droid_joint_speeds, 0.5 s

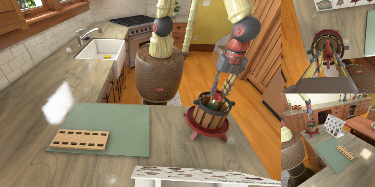R joints -28 4 34 100 -1 42 35, 492 230 249, 0 0 -100, -10 -99 0, 33. Torso joints 413. Base. Camera 1028 -127 653, -79 -1 -62, -2 100 1

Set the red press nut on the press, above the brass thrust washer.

[0.00, 0.00, 0.00, 0.01, 0.00, -0.01, 0.00, 1.00, 0.000, 0.000, 0.000, 0.000]
